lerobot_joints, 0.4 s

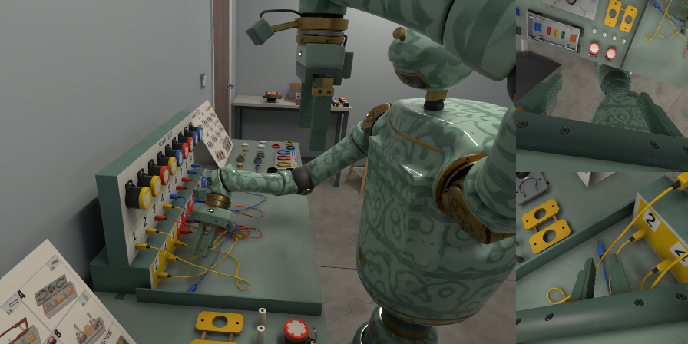R joints 46 18 -39 85 84 -80 -9, 565 -34 87, 28 65 -71, 92 -39 0, 21. L joints 159 43 -112 101 -91 133 -173, 348 221 491, 0 0 -100, 0 -100 0, 110. Torso joints 360. Base. Camera 431 711 620, -1 -93 -38, -100 0 4
{"right_j1.pos": 46.0, "right_j2.pos": 18.2, "right_j3.pos": -38.7, "right_j4.pos": 85.3, "right_j5.pos": 83.8, "right_j6.pos": -80.5, "right_j7.pos": -8.7, "right_grip.pos": 19, "left_j1.pos": 158.8, "left_j2.pos": 43.1, "left_j3.pos": -111.8, "left_j4.pos": 101.5, "left_j5.pos": -90.9, "left_j6.pos": 132.7, "left_j7.pos": -172.6, "left_grip.pos": 100, "t1.pos": 360.0, "forward.pos": 0.0, "left.pos": 0.0, "turn_left.pos": 0.0}

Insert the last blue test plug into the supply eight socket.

{"right_j1.pos": 46.5, "right_j2.pos": 16.8, "right_j3.pos": -39.5, "right_j4.pos": 84.1, "right_j5.pos": 83.5, "right_j6.pos": -80.3, "right_j7.pos": -9.4, "right_grip.pos": 19, "left_j1.pos": 158.8, "left_j2.pos": 43.2, "left_j3.pos": -111.8, "left_j4.pos": 101.5, "left_j5.pos": -90.9, "left_j6.pos": 132.7, "left_j7.pos": -172.6, "left_grip.pos": 100, "t1.pos": 360.0, "forward.pos": 0.0, "left.pos": 0.0, "turn_left.pos": 0.0}
